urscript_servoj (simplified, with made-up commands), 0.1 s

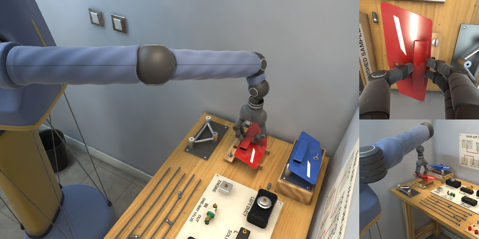R joints 96 3 -122 53 -67 23 -13, 989 5 105, 1 1 -100, -91 41 -1, 25, tips 0 -24 175, 15 24 177, -15 24 177. Torso joints 823. Base. Camera 793 -991 1067, -8 74 -66, 99 11 0
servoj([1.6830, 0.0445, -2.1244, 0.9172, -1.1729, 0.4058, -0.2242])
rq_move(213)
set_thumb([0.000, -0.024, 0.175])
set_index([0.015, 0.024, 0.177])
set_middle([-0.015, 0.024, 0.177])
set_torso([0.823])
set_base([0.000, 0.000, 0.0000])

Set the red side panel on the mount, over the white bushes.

servoj([1.7268, 0.0887, -2.0851, 1.0881, -1.1794, 0.3581, -0.1194])
rq_move(237)
set_thumb([0.000, 0.007, 0.161])
set_index([0.015, -0.002, 0.167])
set_middle([-0.015, -0.002, 0.167])
set_torso([0.820])
set_base([0.000, 0.000, 0.0002])
